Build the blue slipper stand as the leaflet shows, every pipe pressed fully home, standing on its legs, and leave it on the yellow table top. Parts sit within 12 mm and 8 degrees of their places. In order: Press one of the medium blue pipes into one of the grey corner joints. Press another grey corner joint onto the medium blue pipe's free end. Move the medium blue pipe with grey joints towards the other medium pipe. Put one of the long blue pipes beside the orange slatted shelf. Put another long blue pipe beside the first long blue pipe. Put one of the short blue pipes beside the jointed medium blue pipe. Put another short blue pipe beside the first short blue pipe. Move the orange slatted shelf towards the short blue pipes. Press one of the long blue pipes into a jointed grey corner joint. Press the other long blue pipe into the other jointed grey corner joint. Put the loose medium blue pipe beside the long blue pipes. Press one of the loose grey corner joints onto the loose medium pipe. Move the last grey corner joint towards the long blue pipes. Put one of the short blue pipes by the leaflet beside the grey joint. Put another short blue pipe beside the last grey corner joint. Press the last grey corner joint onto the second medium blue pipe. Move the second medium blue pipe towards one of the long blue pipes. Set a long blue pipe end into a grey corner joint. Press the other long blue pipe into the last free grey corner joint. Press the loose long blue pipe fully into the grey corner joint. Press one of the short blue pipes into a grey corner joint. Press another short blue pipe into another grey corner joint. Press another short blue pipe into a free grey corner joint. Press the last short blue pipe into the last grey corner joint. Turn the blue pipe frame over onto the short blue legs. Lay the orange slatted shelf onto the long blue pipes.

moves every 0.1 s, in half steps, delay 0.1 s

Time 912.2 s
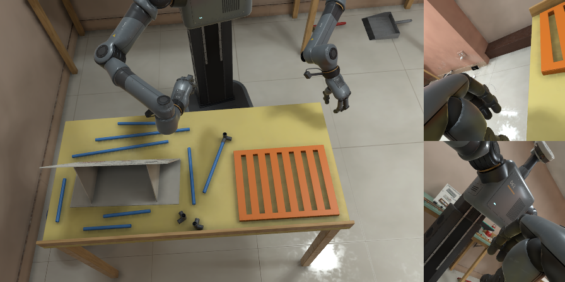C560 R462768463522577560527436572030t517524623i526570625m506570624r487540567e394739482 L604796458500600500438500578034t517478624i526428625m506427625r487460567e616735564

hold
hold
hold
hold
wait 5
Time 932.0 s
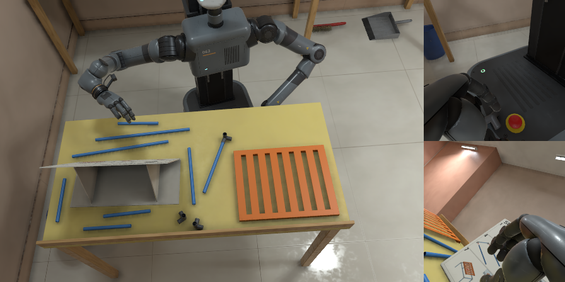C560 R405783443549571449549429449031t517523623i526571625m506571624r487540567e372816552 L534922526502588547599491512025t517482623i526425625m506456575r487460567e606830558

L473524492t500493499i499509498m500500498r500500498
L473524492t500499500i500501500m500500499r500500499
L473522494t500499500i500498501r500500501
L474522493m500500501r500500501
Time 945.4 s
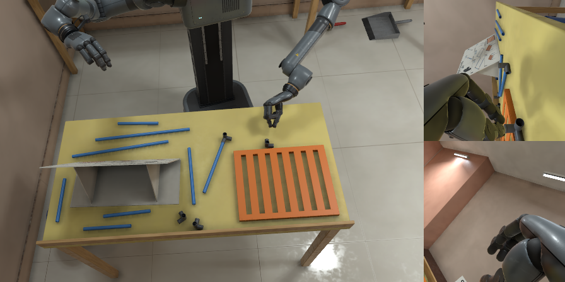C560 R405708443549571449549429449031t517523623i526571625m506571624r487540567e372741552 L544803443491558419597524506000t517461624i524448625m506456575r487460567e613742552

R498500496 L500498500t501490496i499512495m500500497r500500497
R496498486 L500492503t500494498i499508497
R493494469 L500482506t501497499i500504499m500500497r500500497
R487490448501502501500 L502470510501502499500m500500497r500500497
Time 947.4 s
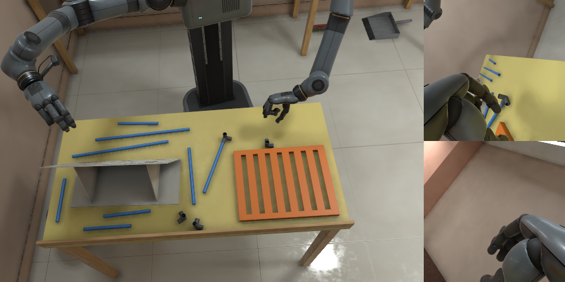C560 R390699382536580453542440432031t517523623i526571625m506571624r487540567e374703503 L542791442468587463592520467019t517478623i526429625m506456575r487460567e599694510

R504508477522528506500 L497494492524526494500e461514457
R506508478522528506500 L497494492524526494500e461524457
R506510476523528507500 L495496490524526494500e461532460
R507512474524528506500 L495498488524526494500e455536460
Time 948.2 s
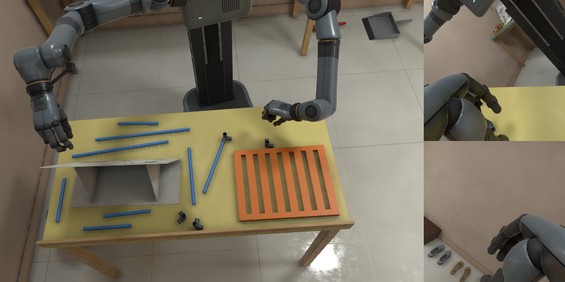C560 R390703372513595473511472405031t517523623i526571625m506571624r487540567e382701490 L541789439470595508576529442019t517478623i526429625m506456575r487460567e580709493

R503512476523528507500 L495498490520522496500e438572477
R503512473522526506500 L495498493515516495500e448568486
R503510473522526506500 L496498496510510495500
R504508477522526506500 L500498500504506498500
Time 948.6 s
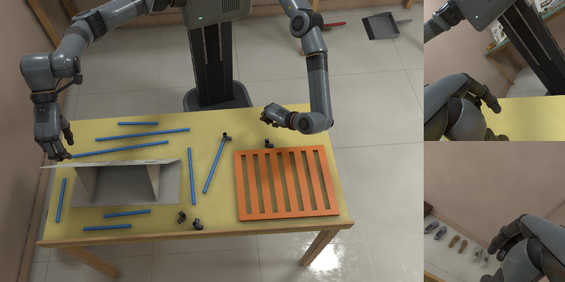C560 R389706367505599488492488401031t517523623i526571625m506571624r487540567e392700478 L540789438475594522569533436019t517478623i526429625m506456575r487460567e570722490

R505510480520522507500
R503508484516518506500
R502506489510512504500 L500500500
R500504494506506503500
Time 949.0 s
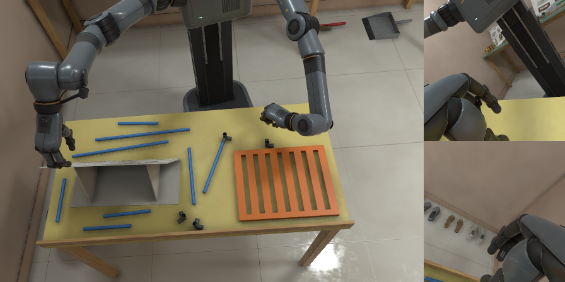C560 R390707364500600499478499402031t517523623i526571625m506571624r487540567e404696470 L540789438475594523569534436019t517478623i526429625m506456575r487460567e568724490

hold
hold
hold
L500500500
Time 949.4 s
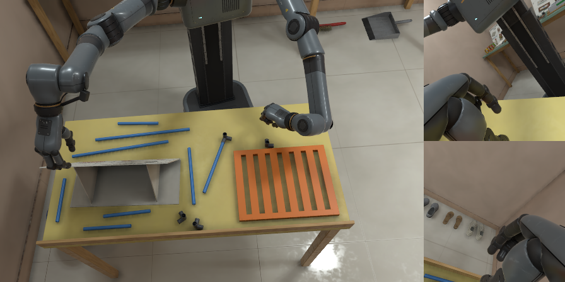C560 R390707364500600500477500403031t517523623i526571625m506571624r487540567e406695469 L540789438475594523569534435019t517478623i526429625m506456575r487460567e568724490

Lt500501501i500498501
Lt499508502i501489502m500499511
Lt499520501i502477501m500489531
Lt500528499i502474499m500461545
Lt501525497i502477496m500440536
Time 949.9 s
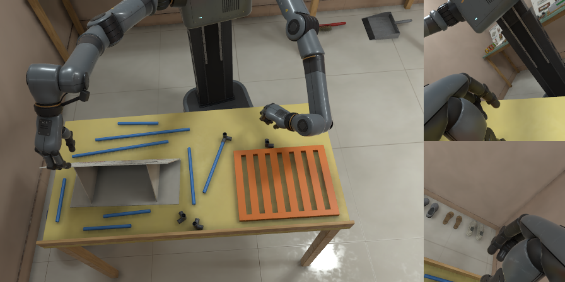C560 R390707364500600500477500403031t517523623i526571625m506571624r487540567e406695469 L540789438475594523569534435053t516496625i528407626m506445607r487460567e568724490

Lt501517497i501486497m500455518
Lm500475502
Lt500503499m500489499
hold
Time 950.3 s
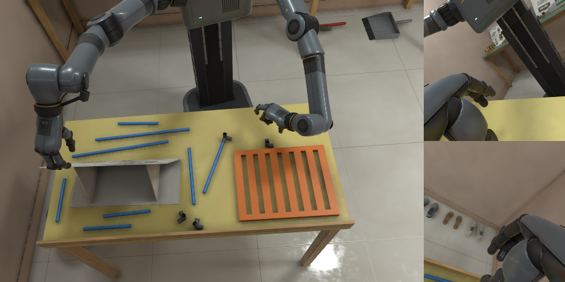C560 R390707364500600500477500403031t517523623i526571625m506571624r487540567e406695469 L540789438475594523569534435096t517513622i529393623m506397625r487460567e568724490

L500500500501500501500
L496504502502498504500
L490512505502494510500
L483520507501488517500
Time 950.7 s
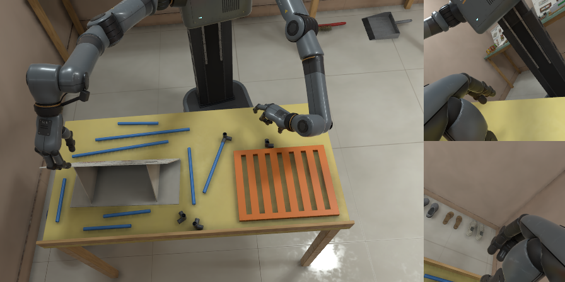C560 R389707364500600500477500403031t517523623i526571625m506571624r487540567e406695469 L539790439471593523569537437096t517513622i529393623m506393624r487460567e568726490

R501498501 L478524507501482525500
L472526507502476531500
L469526505502470537500
L469522502504464541500
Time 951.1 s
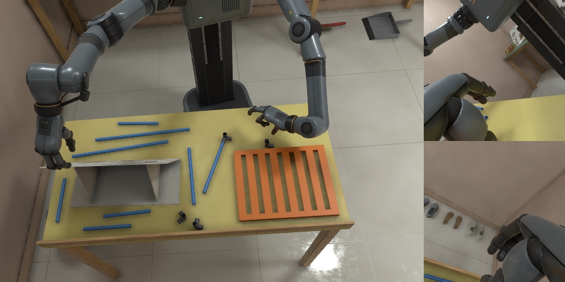C560 R390707364500600500477500403031t517523623i526571625m506571624r487540567e406695469 L532795440448584518568553450096t517513622i529393623m506393624r487460567e574731494

L471516496505458545500e540548539
L479506487506450548500e548552545
L495496479507444549500e551550554
L513486471508438548500e555548562
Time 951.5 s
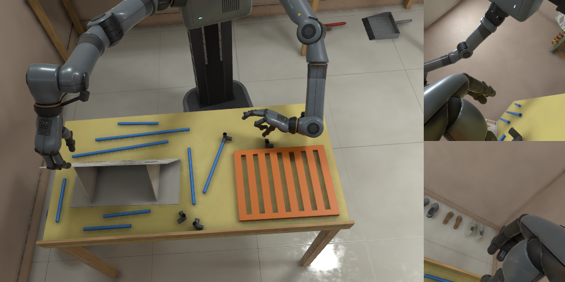C560 R390707364500600500477500403031t517523623i526571625m506571624r487540567e406695469 L526795437420560497559577476096t517513622i529393623m506393624r487460567e583741503

L535480464510436546500e551546569
L561474458514432545500e550544576
L587470460515432543500e550540582
L613466464517432542500e549534589
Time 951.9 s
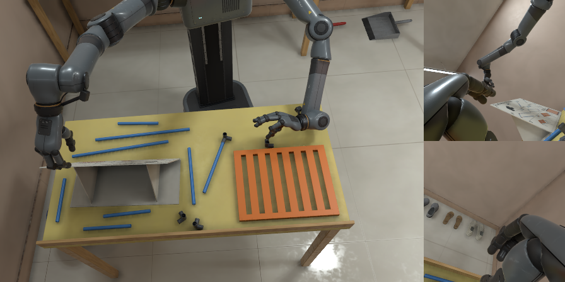C560 R390707364500600500477500403031t517523623i526571625m506571624r487540567e406695469 L538789427415535461534594508096t517513622i529393623m506393624r487460567e594750518

L634464473516432539500e546526595
L648462484518436534500e544518598
L657462498519442533500e540510600
L656458511517448529500e535502599
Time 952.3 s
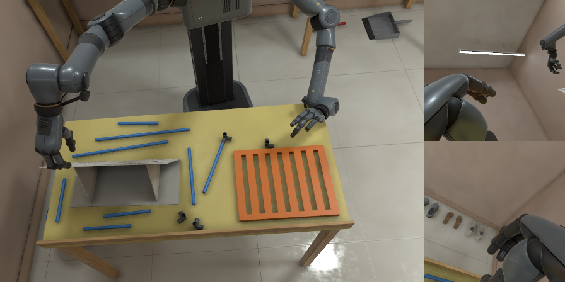C560 R390707364500600500477500403031t517523623i526571625m506571624r487540567e406695469 L569781422433522429500595530096t517513622i529393623m506393624r487460567e603754539

L650454524518454524500e531492597
L638450532517460520500e527484593
L621446538514466518500e522478584
L600444541514474515500e519474578
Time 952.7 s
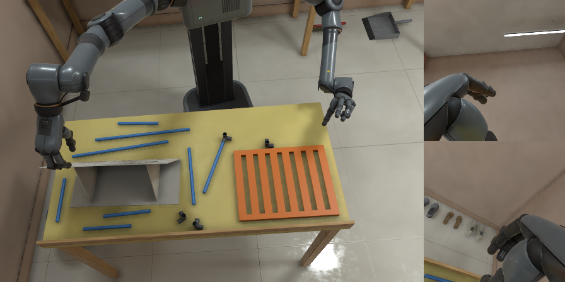C560 R390707364500600500477500403031t517523623i526571625m506571624r487540567e406695469 L600770428453523415475589538096t517513622i529393623m506393624r487460567e609751558

L579442541513480512500e515470570
L560444538512486511500e512470562
L543448533512490508500
L527454530510494504500
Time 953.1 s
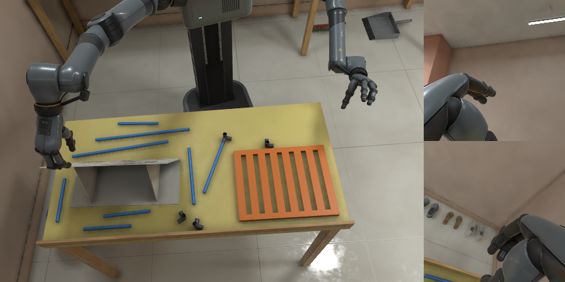C560 R390707364500600500477500403031t517523623i526571625m506571624r487540567e406695469 L614759436461529413463582544096t517513622i529393623m506393624r487460567e612744572

L516458525509496502500
L507464519509498502500
L501472514507500501500
L499480510504502501500
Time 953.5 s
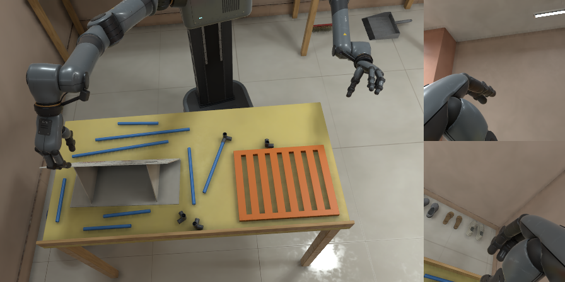C560 R390707364500600500477500403031t517523623i526571625m506571624r487540567e406695469 L616751440462534414461579548096t517513622i529393623m506393624r487460567e613738579

L499488507
L500494503
L500498500501500499500
hold
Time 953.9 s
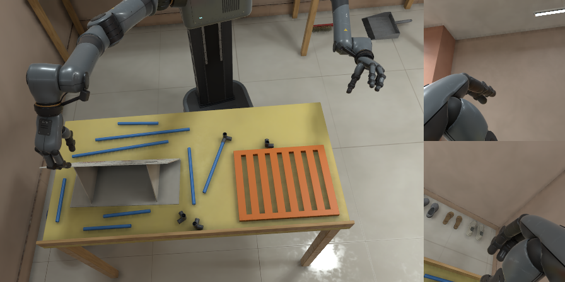C560 R390707364500600500477500403031t517523623i526571625m506571624r487540567e406695469 L616750441461535415462578549096t517513622i529393623m506393624r487460567e613737580

L499500501500500500500
hold
L500500500
hold
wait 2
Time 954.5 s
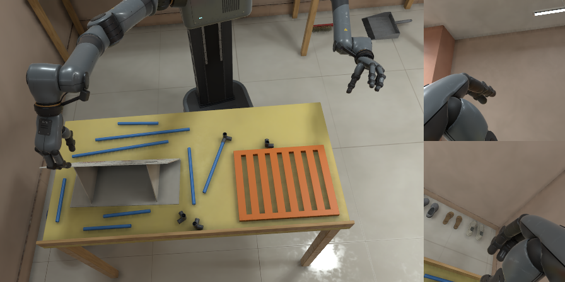C560 R390707364500600500477500403031t517523623i526571625m506571624r487540567e406695469 L616750441461535415462578549096t517513622i529393623m506393624r487460567e613737580

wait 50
B509500500
B523500500
B536500500
B539500500
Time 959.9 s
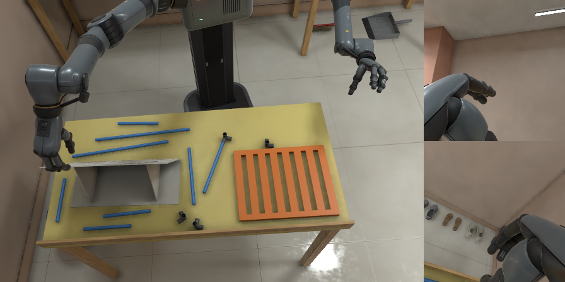C560 R391706357500600499477499403031t517523623i526571625m506571624r487540567e408695461 L617749434461535415462578549096t517513622i529393623m506393624r487460567e615737572

B534500499
B519500499
B505500492
B499500477
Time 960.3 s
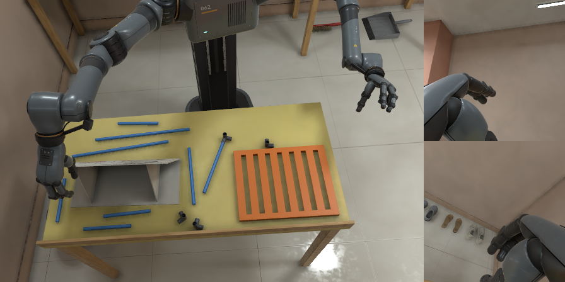C560 R394708345499600501477501403031t517523623i526571625m506571624r487540567e409695452 L620751421460535415462577550096t517513622i529393623m506393624r487460567e618737562

R490490523 L494490516 B499500459
R490500505 L493494499 B499500448
B500500449
B501500462
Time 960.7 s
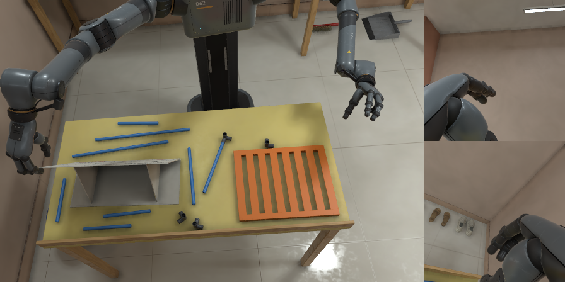C560 R365707363500600500464500407031t517523623i526571625m506571624r487540567e397696465 L600749407449535421469578554096t517513622i529393623m506393624r487460567e618737545

R506498500 B500500482
R510490506 L508498509
hold
L504502501
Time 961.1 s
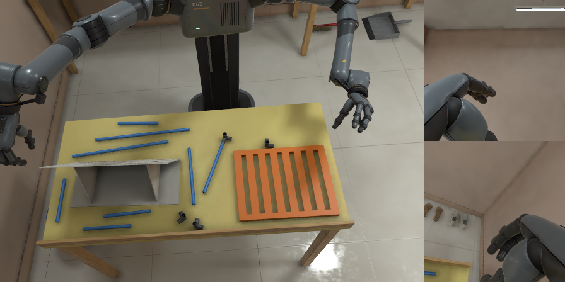C560 R360707368500600500461500408031t517523623i526571625m506571624r487540567e395695468 L596749405447535423471578555096t517513622i529393623m506393624r487460567e618737541

hold
hold
hold
hold
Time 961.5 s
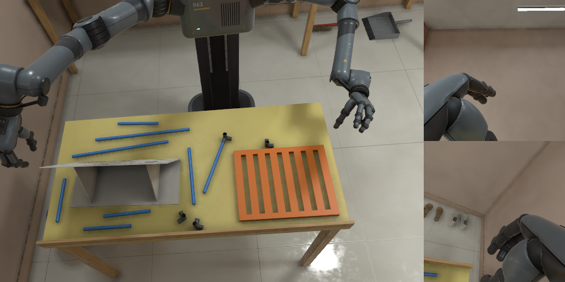C560 R360708367500600500461500408031t517523623i526571625m506571624r487540567e395695468 L596750404447535423471578555096t517513622i529393623m506393624r487460567e618737541

hold
hold
hold
hold
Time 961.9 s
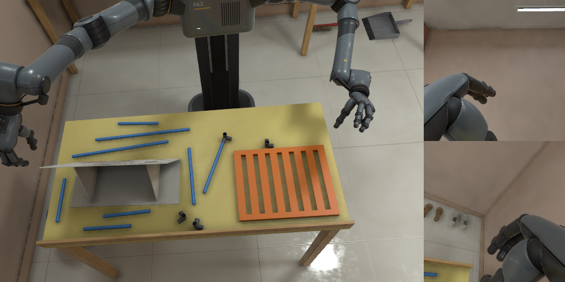C560 R361707367500600500461500408031t517523623i526571625m506571624r487540567e395695468 L596750404447535423471578555096t517513622i529393623m506393624r487460567e618737541

hold
hold
hold
hold
hold
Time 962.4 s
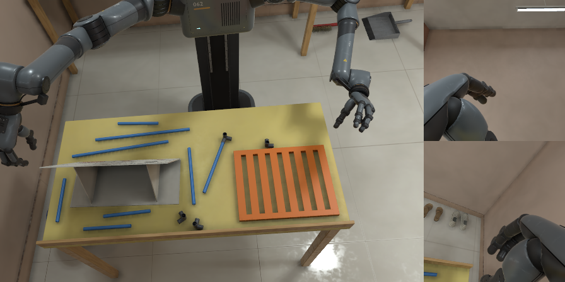C560 R360707367500600500461500408031t517523623i526571625m506571624r487540567e395695468 L596750404447535423471578555096t517513622i529393623m506393624r487460567e618737541

hold
hold
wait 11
L490496496500498500500t500490502i500503501m500504500
L480494493501496499500t500485502i499508501m500509500
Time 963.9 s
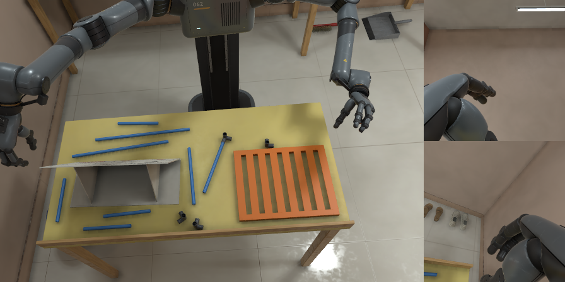C560 R360707367500600500461500408031t517523623i526571625m506571624r487540567e395695468 L596749404447535423471578555096t517512622i529394623m506393624r487460567e618738541

L474492490503494500500t500483501i499511501m500513500e473564506
L470490492501494499500t500487500i499512500m500513500
L466488493501496499500t500488500i499512500m500513500e416630495
L471492493501496499500t500488500i499512500m500512500e393634482
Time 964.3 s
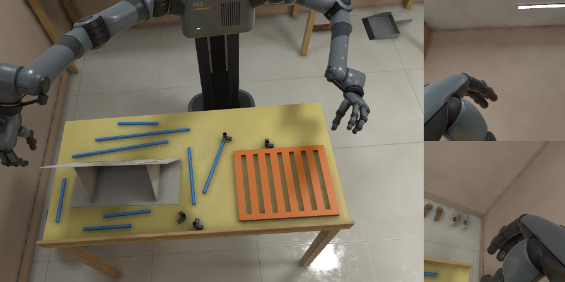C560 R360707367500600500461500408031t517523623i526571625m506571624r487540567e395695468 L590747402450536421470578555069t517494623i528407625m506408624r487460567e607758541

L474494490503492500500t500488500i499512500m500512500e398604473
L454490486503490497500t500493500i499512500m500512500e386590457
L431482478504488496500i499511500m500510500e362584441
L427484480503494494500t500498500i500505500m500505500e397552451
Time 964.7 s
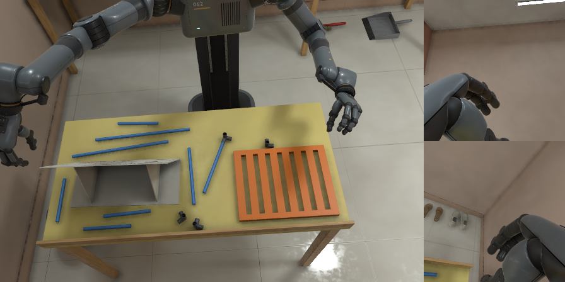C560 R361707367500600500461500408031t517523623i526571625m506571624r487540567e395695468 L582745399456538419467577555042t517482624i526423625m506423624r487460567e581779532

L438492488501504490500i500503500m500503500e463516478
L462506498496514486500t500501500m500501500
L481514507493524483500t500496500i500504500m500503500r500500499
L492518509495526485500t500498500i500501500m500501500r500499500
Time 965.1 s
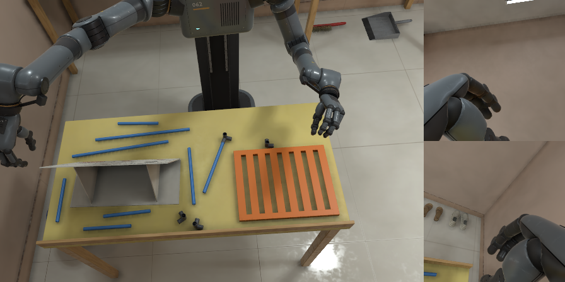C560 R360707367500600500461500408031t517523623i526571625m506571624r487540567e395695468 L570745397455542421477580555037t517481624i526427625m506427624r487460567e586777531

R503498500 L498514509497520489500t500494499i500503499m500502499r500500499e606422519
L488506505495516493500t499500500i500499500m500499500r500500501e592414507
L479504503495516493500
L495510503498514490500
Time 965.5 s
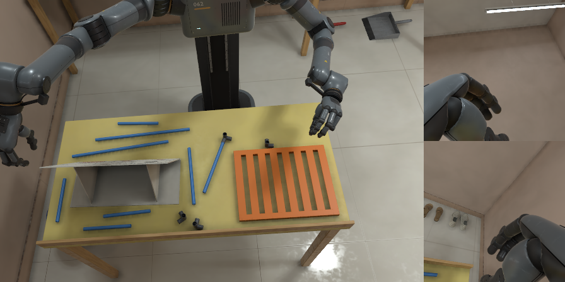C560 R361707367500600500461500408031t517523623i526571625m506571624r487540567e395695468 L567747399447543427492583554032t517477623i526429624m506429624r487460566e609756533

L505518507496516486500t500501500
L502520513493524483500
L494520513495532482500
L487520512495532482500
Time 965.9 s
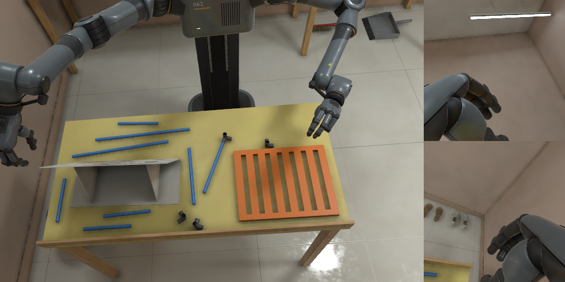C560 R361707367500600500461500408031t517523623i526571625m506571624r487540567e395695468 L567751401442546433509585552034t517479623i526428625m506428624r487460567e620727526

L484520512493532481500
L484522512493532481500
L487522512495532482500
L485522511495532482500
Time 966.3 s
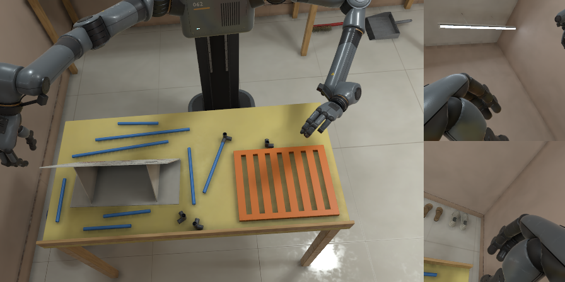C560 R360707367500600500461500408031t517523623i526571625m506571624r487540567e395695468 L564756404434552445532585543034t517479623i526428625m506428624r487460567e620723519

L484520509493532481500
L484520509493532481500
L486520509495530482500
L485520511495530482500
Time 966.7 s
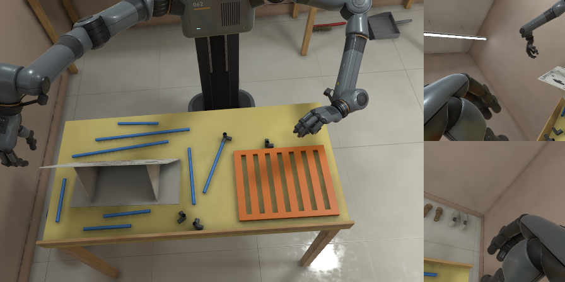C560 R360707367500600500461500408031t517523623i526571625m506571624r487540567e395695468 L560761406431560459552580529034t517479623i526428625m506428624r487460567e618723511

L485520511493532481500
L485522511493532481500
L486520509496530480500
L485520511496530480500
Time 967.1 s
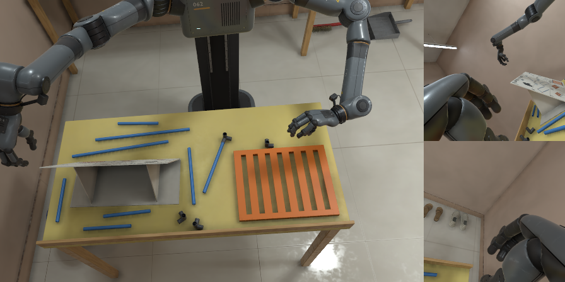C560 R361707367500600500461500408031t517523623i526571625m506571624r487540567e395695468 L557766409432568471568573511034t517479623i526428625m506428624r487460567e615724503

L485520511493532481500
L485520511493532481500
L485520511495530482500
L482520511495530482500
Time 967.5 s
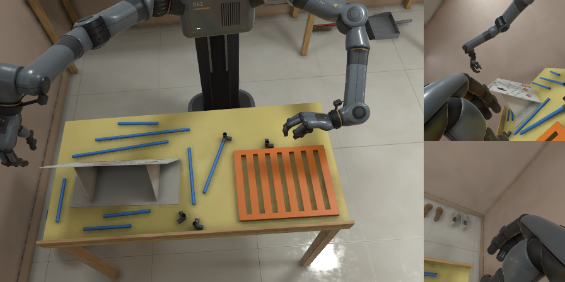C560 R360707367500600500461500408031t517523623i526571625m506571624r487540567e395695468 L554771412437576483578562491034t517479623i526428625m506428624r487460567e611724495

L482520511493530481500
L482520511493530481500
L485518511493530481500
L485520511495532482500
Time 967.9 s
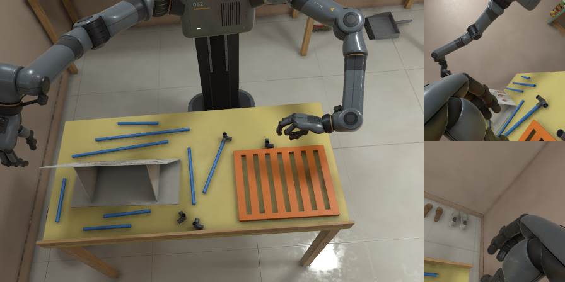C560 R360707367500600500461500408031t517523623i526571625m506571624r487540567e395695468 L551776415446584492581550470034t517479623i526428625m506428624r487460567e606723488

L484520512495530482500
L482520511493530481500
L482520511493530481500
L481520512493530481500
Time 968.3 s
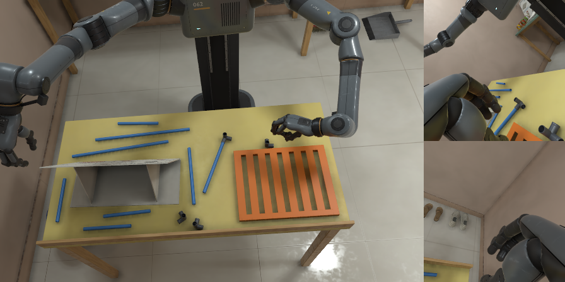C560 R360707367500600500461500408031t517523623i526571625m506571624r487540567e395695468 L548780417457590499578536449034t517479623i526428625m506428624r487460567e601722482

L482520514493530481500
L484520512495530482500
L484520512496532480500e470482473
L481520512493532481500e471484472
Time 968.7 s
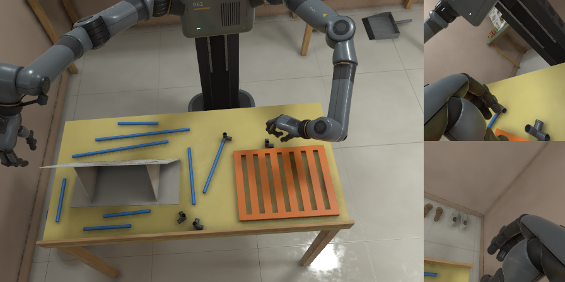C560 R360707367500600500461500408031t517523623i526571625m506571624r487540567e395695468 L544785420471596503569523431034t517479623i526428625m506428624r487460567e596720476

R499500501 L481520512493530481500
L482522514493530481500
L482520514493530481500
L482520514493530481500
